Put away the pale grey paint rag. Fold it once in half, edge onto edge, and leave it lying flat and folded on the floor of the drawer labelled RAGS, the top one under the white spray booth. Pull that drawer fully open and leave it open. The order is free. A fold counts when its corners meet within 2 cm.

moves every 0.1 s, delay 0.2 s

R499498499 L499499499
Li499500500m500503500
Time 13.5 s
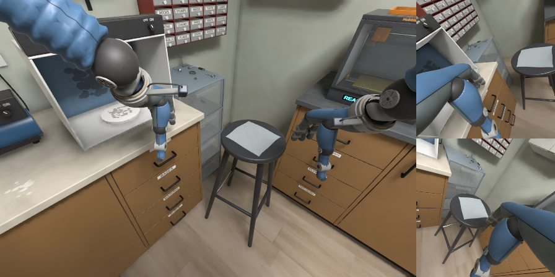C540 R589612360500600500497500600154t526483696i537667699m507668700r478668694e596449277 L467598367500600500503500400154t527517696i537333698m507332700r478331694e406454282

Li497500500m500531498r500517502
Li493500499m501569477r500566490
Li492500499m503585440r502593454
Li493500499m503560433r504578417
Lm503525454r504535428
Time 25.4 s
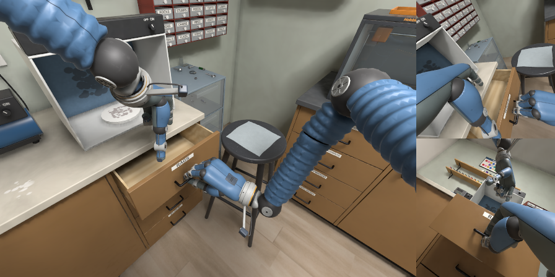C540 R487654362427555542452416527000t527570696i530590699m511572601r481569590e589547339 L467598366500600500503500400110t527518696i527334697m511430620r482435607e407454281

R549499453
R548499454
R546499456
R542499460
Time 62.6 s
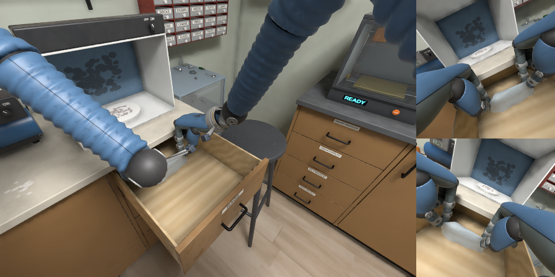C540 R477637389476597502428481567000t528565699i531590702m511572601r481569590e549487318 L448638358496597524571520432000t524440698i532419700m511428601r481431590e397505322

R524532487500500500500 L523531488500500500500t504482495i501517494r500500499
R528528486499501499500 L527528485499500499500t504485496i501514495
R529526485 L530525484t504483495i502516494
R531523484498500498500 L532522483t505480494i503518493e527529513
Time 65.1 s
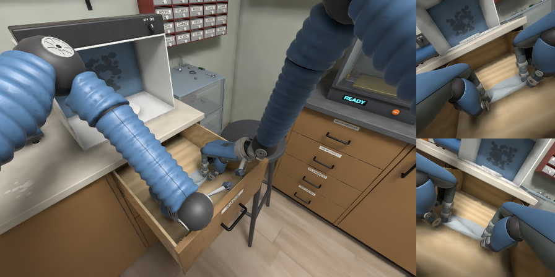C540 R503661375479598500428485568000t528565699i531590702m511572601r481569590e558499328 L474661344498598522571516432000t523440698i531418700m511428601r481431590e427532335

R501498498500500499500t499484499i497511498m500497513r500497512 L501498498t503514500i497479502m500502514r500504511
R501498498499500498500t499478500i497513498m500500510r500499511 L502498498498500498500t503518500i498482499m499499512r500501509
R502497497498500497500t500477500i497521499m499500510r500499509 L503497497498500497500i498481500r500501509
R503496495497500497500t500489500i499512500m499501507r500498506 L504496496497500496500m500500504r500501506
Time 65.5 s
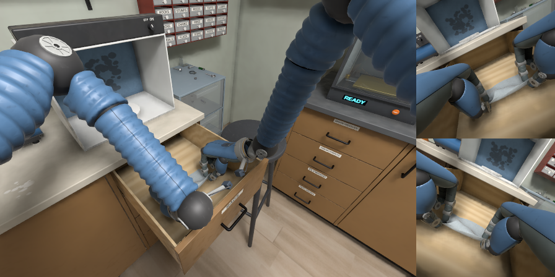C540 R504661375479598500428485568000t527557697i530593700m511569612r481566599e557499327 L474661344499598521572515432004t526447698i529406701m511430612r482435599e426531335

R505496493496500496500i499506500m500500504r500498503 L506496493496500495500m500501502
R507496492495500495500m500500501e503494498 L508496491494500495500m500501502
R508496490493500493500 L510496489493500494500m500501502
R509496490493500492500t500501500 L511495489493500493500
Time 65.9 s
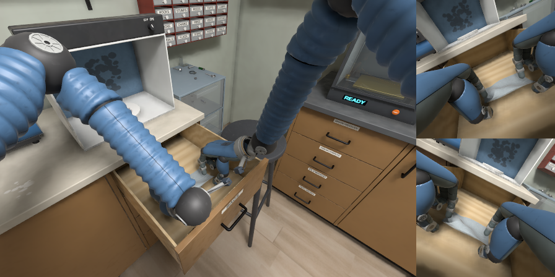C540 R505660373483599496428491569022t527541698i528608700m511570619r481564606e557497326 L476661342504599517572509431021t526458698i528393700m511429617r482436606e423530335

R509496490494500493500 L511496488494500493500
R509496492495500495500 L510497490495500494500
R507497493496500496500 L508498492496500495500
R505498495 L505499495
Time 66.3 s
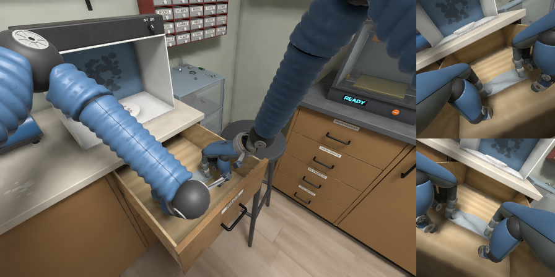C540 R509660370492599488428502569022t527542698i528608700m511570619r481564606e558493324 L481660338511599509573498431021t526459698i528393700m511430619r482436606e418529334

hold
L501498498
hold
hold
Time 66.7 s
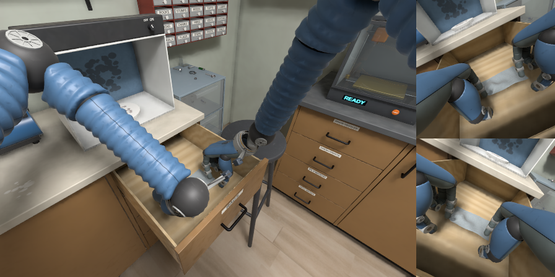C540 R511659369495599485428506569021t527542698i528608700m511570619r481564606e561491324 L482660336515599506573494431021t526459698i528393700m511430619r482436606e416529334

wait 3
R499499498
hold
hold
R500499498i501500500
hold
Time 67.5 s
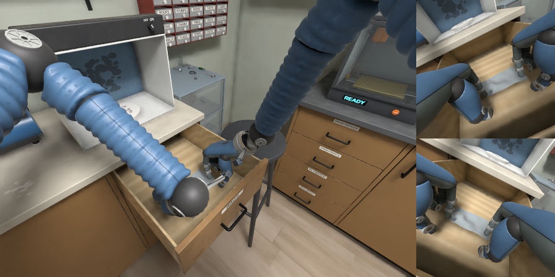C540 R511659369495599485428506569021t527542698i528608700m511570619r481564606e561492324 L482660336515599506572493431021t526459698i528393700m511430619r482436606e416529334

hold
R499494499i499500500 L500496499t500507500i499492500
R497490500 L500493499t500516500i498483500
R492489504500500501500 L500490499t500518500i498481500
R486492508 L500488499e492496498
R481496512500500502500e508513508 L499488501499500499500t500506500
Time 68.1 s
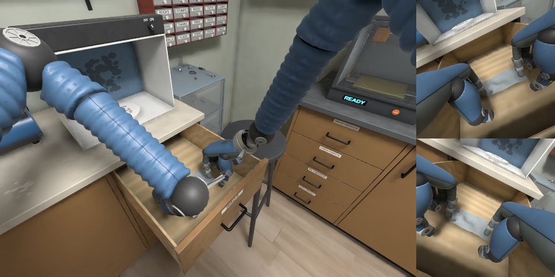C540 R510658369495599486428506569021t527542698i528608700m511570619r481564606e561491324 L482658336515599506572493431038t526469698i527381700m511430619r482436606e416529333

R477498514501500503500 L498489503
R478498514501500503500 L496491506500500498500
R479499512501500504500 L495495507500500498500
R484500510 L495498507500500497500
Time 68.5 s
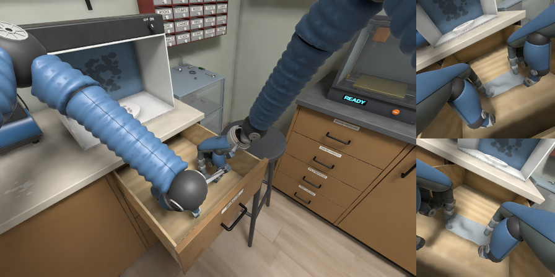C540 R503656373493599485427505569021t527542698i528608700m511570619r481564606e563492324 L482655337516599505572492431051t526478698i526372700m511430619r482436606e413526333

R487502508501500503500 L495500506
R492505504 L496500505500500498500
R496506502 L497500504
R499504500 L498500502500500499500
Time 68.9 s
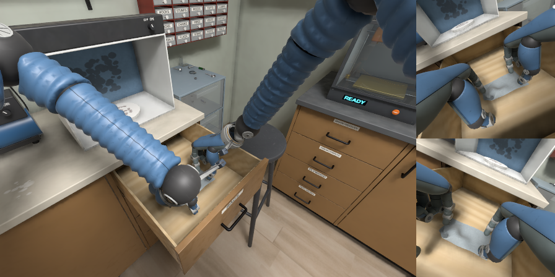C540 R497657377490598485427503568021t527542698i528608700m511570619r481564606e564496327 L480654339519598505572490431051t526478698i526372700m511430619r482436606e408525331

hold
hold
R500499498501500500500
hold
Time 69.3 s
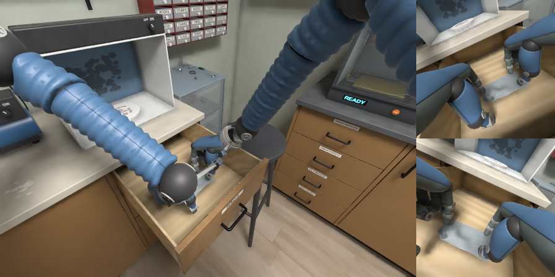C540 R497659378489598486427502568021t527542698i528608700m511570619r481564606e563498328 L480655340520598505572489431051t526478698i526372700m511430619r482436606e405525331

hold
hold
hold
hold
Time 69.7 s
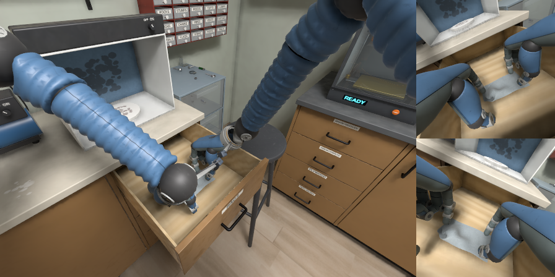C540 R497659378489598486427501568021t527542698i528608700m511570619r481564606e562498327 L480655340520598505572489431051t526478698i526372700m511430619r482436606e405525331

L501498499
hold
hold
L501498499
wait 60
L500500499
R500503498 L499505499
R500506498500501501500 L497511499
R500508498 L498513499
R501505498 L499509499501500500500
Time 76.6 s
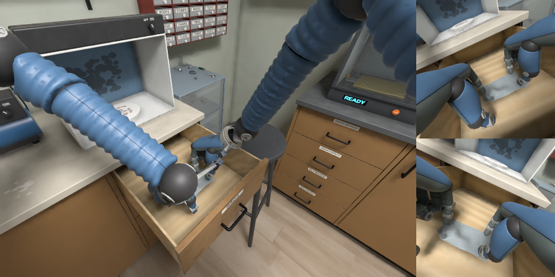C540 R497659378489598487427501568021t527542698i528608700m511570619r481564606e561498327 L480655340520598505572489431051t526478698i526372700m511430619r482436606e406525331

hold
hold
R500499498
R500500499 L500500499
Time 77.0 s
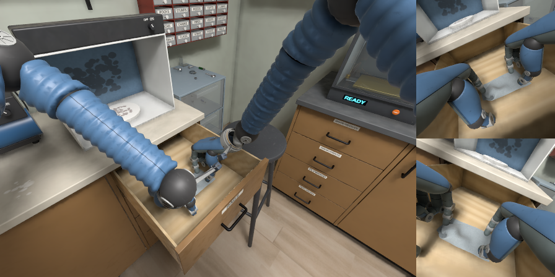C540 R497662378488598486428501569021t527542698i528608700m511570619r481564606e561500328 L479659340520598506572489431051t526478698i526372700m511430619r482436606e406528331

R500501499
R500501498 L500501499
R500501498
R500501498 L500500499
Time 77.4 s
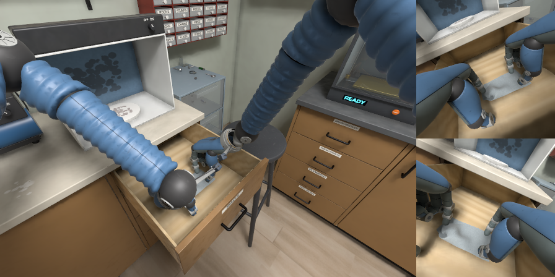C540 R497662378488598486428501569021t527542698i528608700m511570619r481564606e560500328 L479659340520598506572490431051t526478698i526372700m511430619r482436606e406528332

Rt500502500i500498500 L499500499
Rt500505499i500495499m500500496r500501496 L496501500
Rt500506499i500494499m500499495r500500495 L493501501
R501501498i500496499m500499495r500500495 L491500503
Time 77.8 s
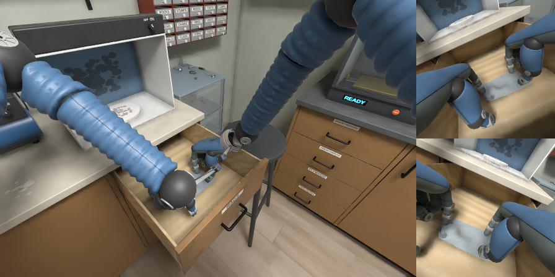C540 R497662378488598487428501569021t527542698i528608700m511570619r481564606e560500329 L479660340520598506572490431051t526478698i526372700m511430619r482436606e406528332

Rt500501500i500499500m500500495r500500495 L491500504
R500500498i500501500m500500495r500501495 L490500505
Rt500499501i500502501m500501496 L490500505
Rt500498501m500500499r500501500 L490500505
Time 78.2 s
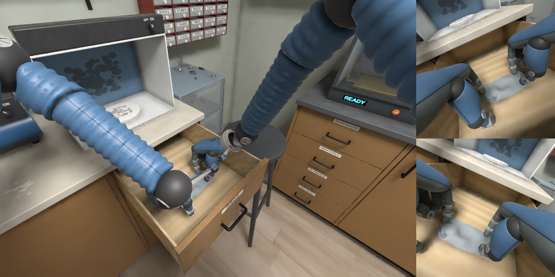C540 R497663378488598487428501569013t527547697i528603699m511569613r481565600e560501329 L476660341520598506572489431051t526478698i526372700m511430619r482436606e404528331

Rm500500502r500500503 L492500505
Rt499499500m500500504r500500504 L494500505
R501500498m500500504r500499504 L496500504
Rm500500504 L497500503
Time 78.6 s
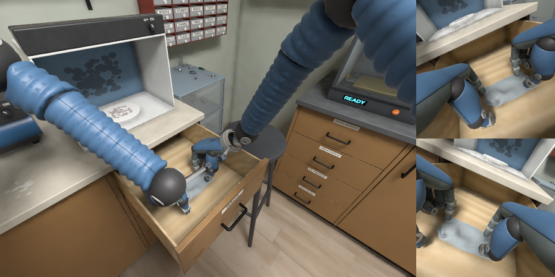C540 R497663378488598487428501569015t527546698i529604699m511570610r481566598e560500329 L473661343520598505572489431051t526478698i526372700m511430619r482436606e400528330

Rr500500502 L498500501i501499499
Rm500500502r500500502
Rm500500502
hold
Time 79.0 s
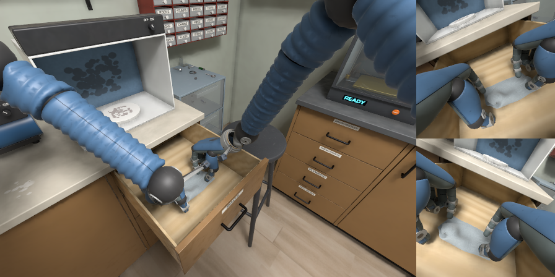C540 R497662378488598487428501569015t527546698i529604699m511570615r481565602e560501329 L471661345520598506572490431051t526478698i526373700m511430619r482436606e399527330

Rr500500501
R500500498 L501499500t500494500i499504501
L502497502500501501500
Rm500501501 L503496505501503501500i499504500
L505496508501504502500t500496500i500505500
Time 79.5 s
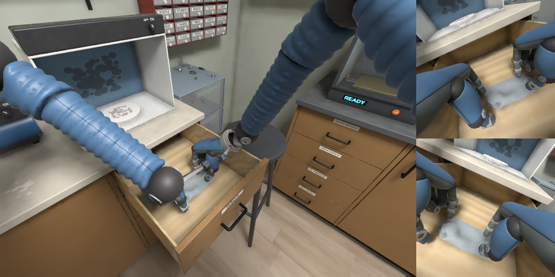C540 R497662378488598487428501569015t527546698i529604699m511569617r481565604e560500329 L471661345520598506572490431048t526476698i526374700m511430619r482436606e399527330

L506497509502504502500t500496500i500506500
L506500508501503502500t500496500
L505501506501503501500t500495500i500506500
L502501503t500494500i500506500
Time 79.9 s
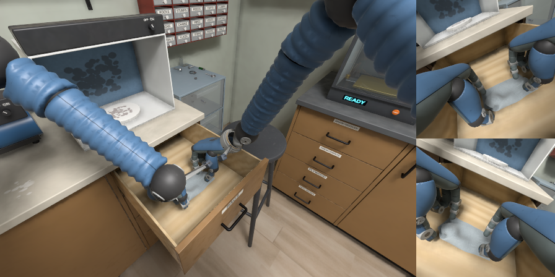C540 R497662378488598487428501569015t526546698i529604699m511570618r481565604e560500329 L472661348518598506569492428039t526470698i526380700m511430619r482436606e401526330

L501500501t500493500i501506500
Lt500493500i501506500
Lt500494500i501506500
Lt500495500i500506500
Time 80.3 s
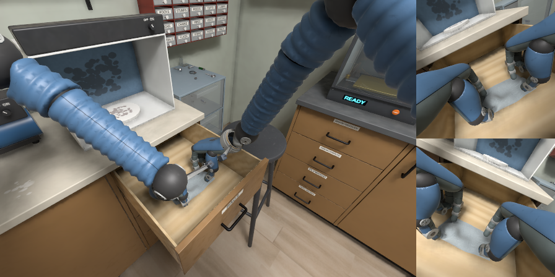C540 R497662378488598487428501569015t526546698i529604699m511570618r481565604e560500329 L473662349517598506567493427029t526463698i527386700m511430619r482436606e402526330

Lt500495500i500506500
Lt500496500i500506500
Lt500496500i501506500
Lt500496500i501506500
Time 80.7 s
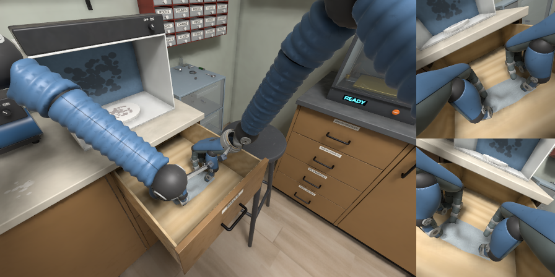C540 R497662378488598487428501569015t526546698i529604699m511570618r481565604e560500329 L473662349517598506568493427019t526456698i528394700m511430619r482436606e402526330

Lt500495500i501506500
Lt500495500i500506500
Lt500495500i500506500
Lt500495500i501506500
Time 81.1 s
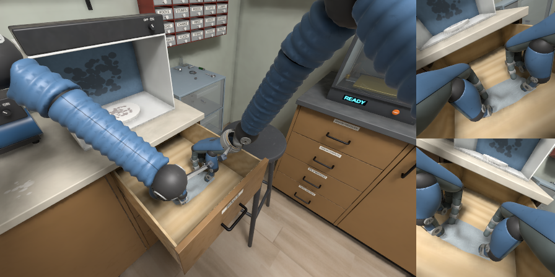C540 R497662378488598487428501569015t526546698i529604699m511570618r481565604e560500329 L473662349517598506568493427010t527451698i529401700m511430619r482436606e402526330

Lt500495500i501506500
Lt500495500i501506500
Lt500495500i501506500
Lt500495500i501506500
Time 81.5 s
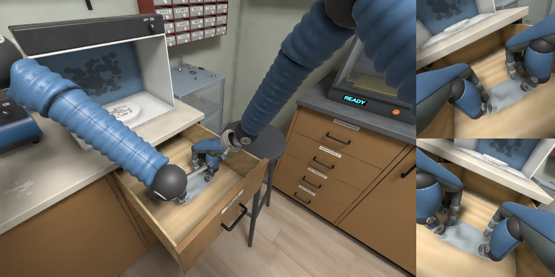C540 R497662378488598487428501569015t526546698i529604699m511570618r481565604e560500329 L473662349517598506568493427000t527445698i530408701m511430619r482436606e402526330

Lt499495500i500506500
Lt499495500i500506499
Lt500494500i501505499
Lt500494499
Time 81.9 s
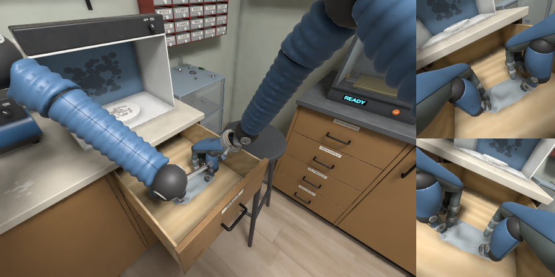C540 R497662378488598487428501569015t526546698i529604699m511570618r481565604e560500329 L473662349517598506568493427000t526439698i530415701m511430619r482436606e402526330

Lt500492499
Lt500494498i500506498
Lt501486495i502515495m500500496r500499497
Lt502478492i504523491m500501495r500500495
Lt503476492i505525491m500501495r500500495
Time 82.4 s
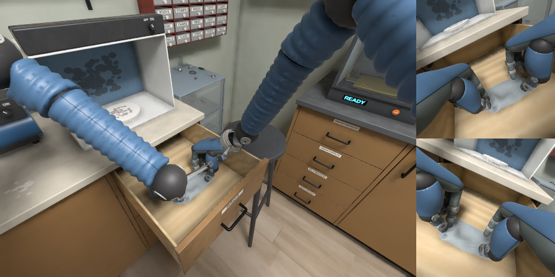C540 R497662378488598487428501569015t526546698i529604699m511570618r481565604e560500329 L473662349517598506568493427000t526436699i531415701m511430619r482436606e402526330

Li504524491m500500495r500500495
Lm500500495r500499495
Li500523490m500500495r500499495
Lt502475491m500500495r500499496
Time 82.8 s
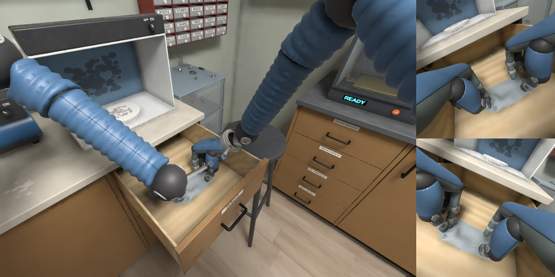C540 R497662378488598487428501569015t526546698i529604699m511570618r481565604e560500329 L473662349517598506568493427000t528436699i535418700m511431613r482435600e402526330

Lt503474491m500500495r500499496
Lm500500495r500499496
Lm500499496r500499497
Lr500498497
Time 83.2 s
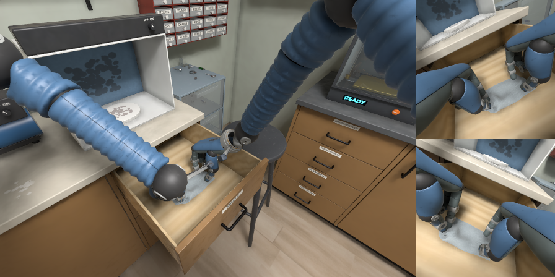C540 R497662378488598487428501569015t526546698i529604699m511570618r481565604e560500329 L473662349517598506568493427000t525436699i531417700m511430606r481434594e402526330

L500498499500501500500m500498498
L498498500500503500500
L496499500500505500500
L494499501500506500500
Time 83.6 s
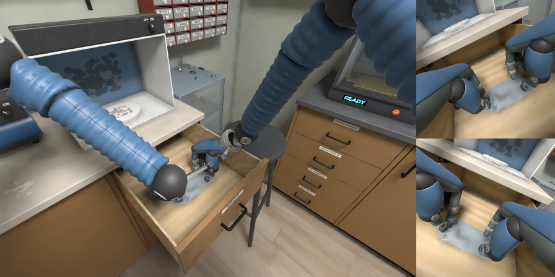C540 R497662378488598487428501569015t526546698i529604699m511570618r481565604e560500329 L473662349517598506567493426000t525435698i531417700m511429602r481432590e402526330

L493499501500506500500
L493498502501506500500
L492498503501506500500
L492498503500506500500
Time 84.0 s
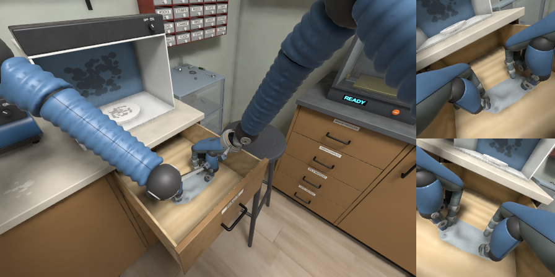C540 R497662378488598487428501569015t526546698i529604699m511570618r481565604e560500329 L471662350518598505562493422000t525435698i531417700m511428601r481431590e399525329

L492499503500506500500
L492499503500506500500
L493499503500506500500
L494498504500506500500t501499500i500499500m500501504r500501504e486499494
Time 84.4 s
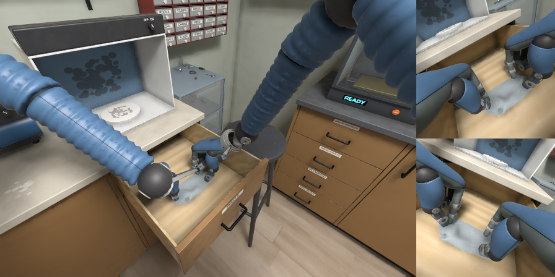C540 R497662378488598487428501569015t526546698i529604699m511570618r481565604e560500329 L468662351518598504556493418000t525435698i531417700m511428601r481431590e394523327

L494498503500506500500m500502510r500503509e487500494
L495498503501506500500m500501512r500503511
L497498502501505500500t502496499i501504499m500500509r500502508
Lt501496499
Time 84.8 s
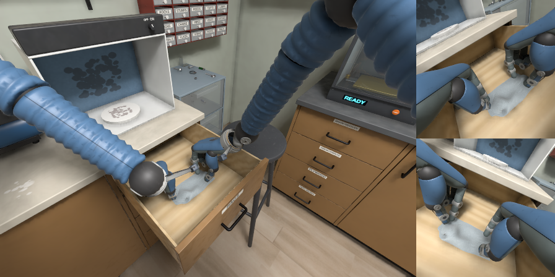C540 R497662378488598487428501569015t526546698i529604699m511570618r481565604e560500329 L466662352519598502550493414000t525436699i530414701m511430606r482433594e389522325

Lt501498499i500503499m500500503r500500502
Li500502499m500500503r500500503
Lm500500503
Lt501496499i500504499
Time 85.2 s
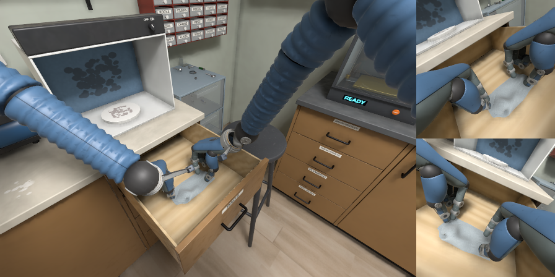C540 R497662378488598487428501569015t526546698i529604699m511570618r481565604e560500329 L465662353519598502546493411000t525436699i531414701m511430615r482435602e387521324

Li501504499m500500498r500500499
Lm500500496r500500497
Lt501497499i501503499m500500497
hold
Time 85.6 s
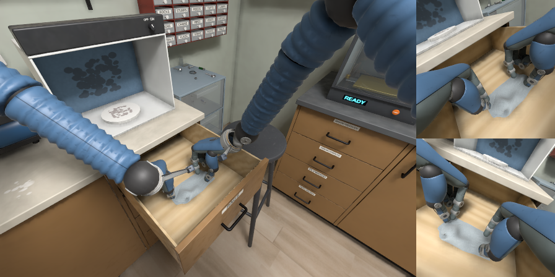C540 R497662378488598487428501569015t526546698i529604699m511570618r481565604e560500329 L465662353519598502546493411000t525436698i530414701m511430617r482435604e387521324

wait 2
Lt501497499m500500499r500500499
Lm500500498r500499498
Lm500500498
Lm500500498r500499498
Lm500500498
hold
L501495499t501502499i500498500m500500501r500501500
L502491498t501514500i498483502m500500505r500501504
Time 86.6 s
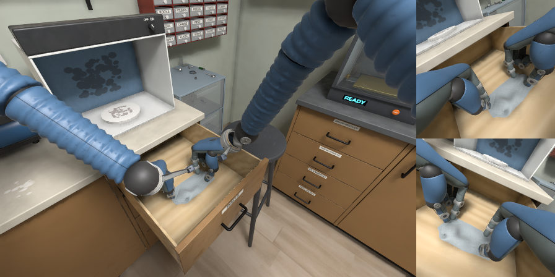C540 R497662378488598487428501569015t526546698i529604699m511570618r481565604e560500329 L465662353519598502546493411000t525436698i531414701m511430611r482434599e387521324

L503486497t501522500i498484499m500500508r500501507
L505483495t500522500i497476500
L510483492499498500500i498485499
L515486488498495500500i499492500r500500501
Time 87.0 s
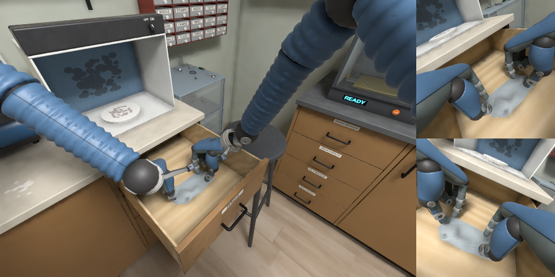C540 R497662378488598487428501569015t526546698i529604699m511570618r481565604e560500329 L465659353519598502546493412011t526452698i529400701m511430618r482435604e387520323

L520492484497493499500
L522496483497492499500e522506510
L522498483497493499500e521509510
L520500485498493499500t500499500
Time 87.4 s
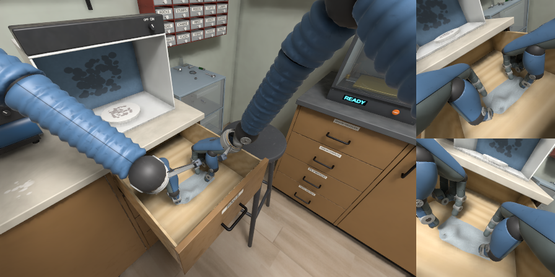C540 R497662378488598487428501569015t526546698i529604699m511570618r481565604e560500329 L470655349520598501551491415026t526461697i528388701m511430619r482435606e391517324

L515503488498495499500
L512508491499496499500
L506511495
L503511497
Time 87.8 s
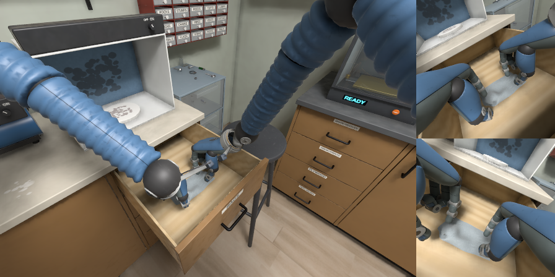C540 R497662378488598487428501569015t526546698i529604699m511570618r481565604e560500329 L477655344520598501558489419026t526461698i528388701m511430619r482435606e399519328

L501509499
L500507499
hold
Li499501499
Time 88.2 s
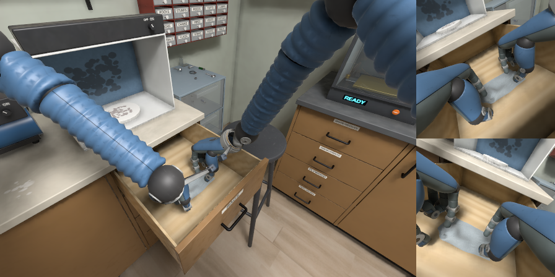C540 R497662378488598487428501569015t526546698i529604699m511570618r481565604e560500329 L478660343521598501559488420026t526460698i528388701m511430619r482435606e402523329

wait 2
Li500501500
hold
L501500499
L501501499
L501502499
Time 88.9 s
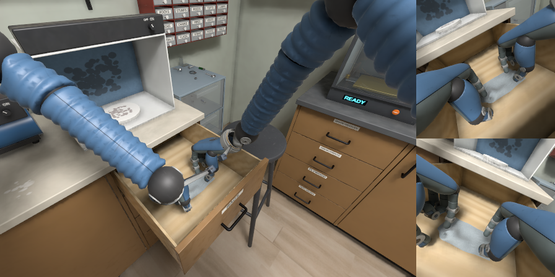C540 R497662378488598487428501569015t526546698i529604699m511570618r481565604e560500329 L478660343521598501559488420025t526460698i528390700m511430619r482435606e401524329

L500501500
L500501499
hold
hold
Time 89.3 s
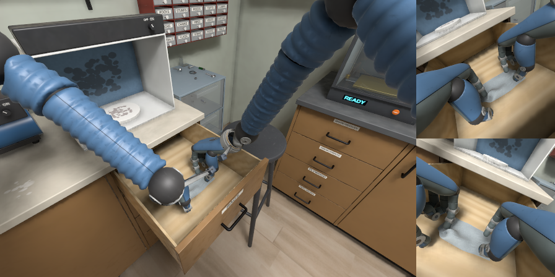C540 R497662378488598487428501569015t526546698i529604699m511570618r481565604e560500329 L478661343521598501559488420025t526460698i528390700m511430619r482435606e402524330

hold
Li499499500
L501500499499500500500
L501501499
hold
L500501499
L499501499
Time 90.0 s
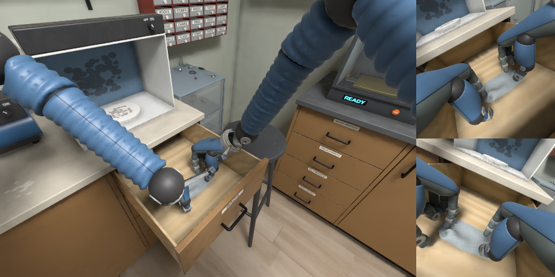C540 R497662378488598487428501569015t526546698i529604699m511570618r481565604e560500329 L478661343521598501559488420025t526461698i527390700m511430619r482435606e402524330

L498501499
L496501500
L494501500i499498501
L492501501
L492501501i499496501
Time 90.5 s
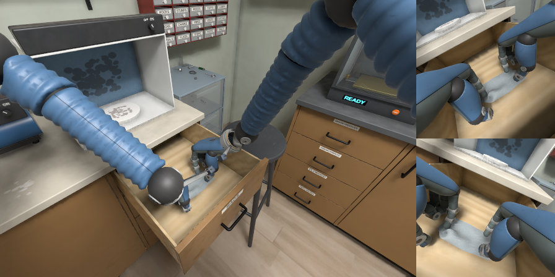C540 R497662378488598487428501569015t526546698i529604699m511570618r481565604e560500329 L477661344521598501559488420024t526461698i528392699m511430619r482435606e401524330

L492501502
L493501501i499495501
hold
Li498494501
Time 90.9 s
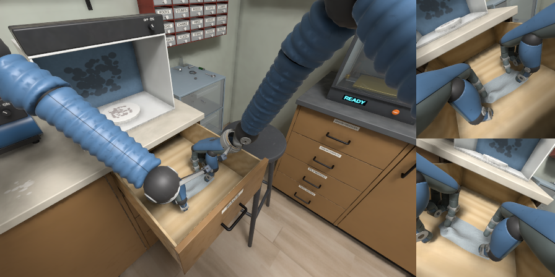C540 R497662378488598487428501569015t526546698i529604699m511570618r481565604e560500329 L475661345521598501559488420024t526460698i528393700m511430619r482435606e399524329

hold
Li498494501
hold
Li498493501
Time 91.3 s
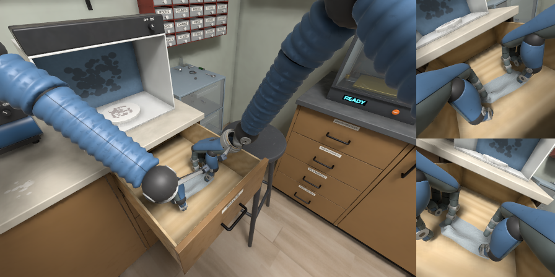C540 R497662378488598487428501569015t526546698i529604699m511570618r481565604e560500329 L474661345521598501559488420024t526460698i528392700m511430619r482435606e398523328

R501497499
R500488498
R498480496500500501500
R490476487497500506500 Li499493500
R482480477494499511500t500496500i499503500m499500502r500500502
R476489470492499515500
